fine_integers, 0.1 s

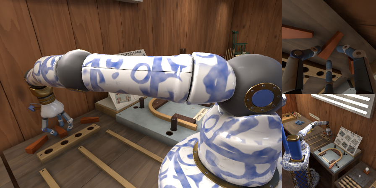R 561 -419 34, -7 -15 -99, -71 -69 15, 49, tips 0 -32 146, 28 16 147, -28 16 146. Base. Camera 283 223 414, -13 -92 -37, -98 17 -6
56096,-41885,3360,27474,-11526,-121,4865,0,-3237,14638,2821,1597,14663,-2784,1616,14617,0,0,0

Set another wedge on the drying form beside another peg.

56010,-41990,2431,27478,-11524,-85,4123,0,-2837,14638,2321,1397,14663,-2484,1416,14617,-2,-4,5
